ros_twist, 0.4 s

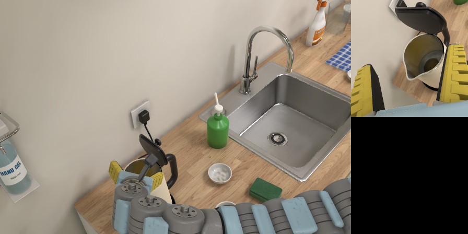R 730 357 1224, 65 -54 -54, -74 -60 -29, 92. Camera 219 664 1976, 54 -48 -69, -70 -71 -5

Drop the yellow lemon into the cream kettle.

finished: true
